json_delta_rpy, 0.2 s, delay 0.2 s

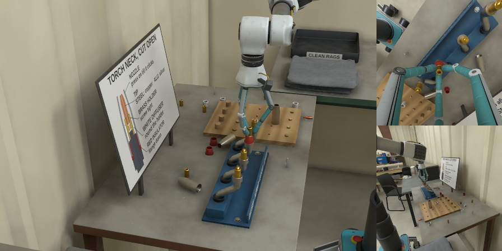R 485 188 166, 0 0 -100, 99 12 0, 13, tips 0 -13 200, 10 7 201, -11 5 200. Base. Camera 394 1449 869, 18 -86 -48, -98 -20 -2

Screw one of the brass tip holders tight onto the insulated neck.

{"arm": {"position": {"x": 0.4, "y": 0.3, "z": 0.2}, "rotation": {"roll": 0.0, "pitch": -0.1, "yaw": 0.2}, "grip": 0.00, "thumb": {"thumb_x": 0.0, "thumb_y": 6.0, "thumb_z": -2.6}, "index": {"index_x": -6.8, "index_y": -5.5, "index_z": -3.2}, "middle": {"middle_x": 7.8, "middle_y": -3.5, "middle_z": -3.7}}}
